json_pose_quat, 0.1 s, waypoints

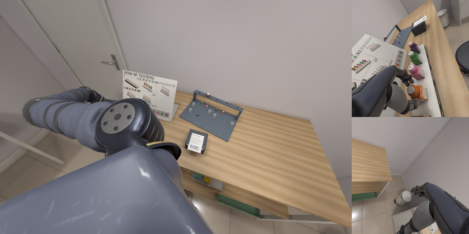R 351 -437 525, 0 0 -100, 100 0 0, 96, tips 15 -12 123, 21 106 124, 4 106 125, -13 107 122, -28 104 102. L -18 687 115, 0 -1 -100, -95 32 0, 38, tips 15 -20 124, 23 -73 125, 6 -73 126, -10 -40 66, -21 -39 59. Base. Head 63 51. Camera 85 68 724, 29 56 -77, 89 -46 0
{"right": {"position": [0.351, -0.437, 0.525], "rotation": [0.000, -0.707, -0.707, 0.000], "gripper": 0.096, "thumb": [0.015, -0.012, 0.123], "index": [0.021, 0.106, 0.124], "middle": [0.004, 0.106, 0.125], "ring": [-0.013, 0.107, 0.122], "little": [-0.028, 0.104, 0.102]}, "left": {"position": [-0.018, 0.687, 0.115], "rotation": [0.003, 0.584, -0.811, 0.003], "gripper": 0.038, "thumb": [0.015, -0.020, 0.124], "index": [0.023, -0.073, 0.125], "middle": [0.006, -0.073, 0.126], "ring": [-0.010, -0.040, 0.066], "little": [-0.021, -0.039, 0.059]}, "base": [0.000, 0.000, 0.000], "head": [1.094, 0.886]}

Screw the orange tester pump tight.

{"right": {"position": [0.352, -0.437, 0.525]}, "left": {"position": [-0.018, 0.686, 0.116], "rotation": [-0.001, 0.687, -0.727, 0.000], "ring": [-0.010, -0.041, 0.065]}, "base": [0.000, 0.000, 0.001], "head": [1.092, 0.885]}
